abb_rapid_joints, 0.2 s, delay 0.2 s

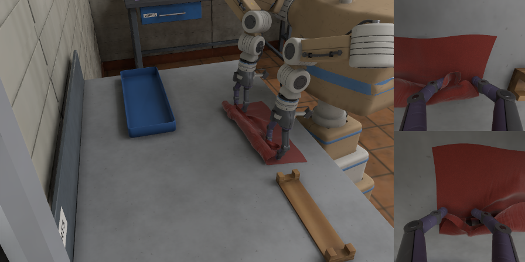R joints 120 6 -113 120 -64 6 124, 337 -113 19, 14 -3 -99, 22 98 0, 46, tips 0 -32 146, 0 31 146. L joints 116 19 -113 116 -66 4 84, 377 154 19, 14 -3 -99, 21 98 0, 47, tips 0 32 146, 0 -32 146. Torso joints 399. Base. Camera 941 842 679, -34 -75 -56, -90 43 -4
T_ROB_R: MoveAbsJ [119.8,5.8,-113.4,119.6,-64.4,6.3,123.7], vmax, fine, tool0;
T_ROB_R: g_MoveTo 46.4;
T_ROB_R: Set_thumb [0.0,-31.9,145.9];
T_ROB_R: Set_index [0.0,31.1,146.4];
T_ROB_L: MoveAbsJ [116.0,18.7,-113.0,116.4,-66.1,4.2,83.6], vmax, fine, tool0;
T_ROB_L: g_MoveTo 47.3;
T_ROB_L: Set_thumb [0.0,32.3,145.8];
T_ROB_L: Set_index [0.0,-31.6,146.2];
Set_torso [398.8];
Set_base [0.0,0.0,0.0];

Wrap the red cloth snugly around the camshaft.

T_ROB_R: MoveAbsJ [120.2,8.1,-112.9,119.7,-64.1,9.4,121.7], vmax, fine, tool0;
T_ROB_R: g_MoveTo 46.9;
T_ROB_R: Set_thumb [0.0,-32.3,146.1];
T_ROB_R: Set_index [0.0,31.3,146.2];
T_ROB_L: MoveAbsJ [116.7,19.6,-112.8,114.6,-66.9,8.5,81.1], vmax, fine, tool0;
T_ROB_L: g_MoveTo 46.1;
T_ROB_L: Set_thumb [0.0,31.5,145.8];
T_ROB_L: Set_index [0.0,-32.1,146.2];
